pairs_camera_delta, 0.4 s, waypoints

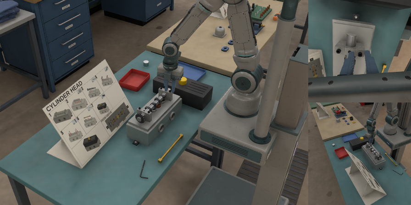R 73 -63 1683, 0 79 62, 94 20 -26, 22. Camera 1144, 0 -79 -61

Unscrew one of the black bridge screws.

position x=+1 y=-1 z=-1 rotation rx=+0.1 ry=+43.2 rz=+33.6
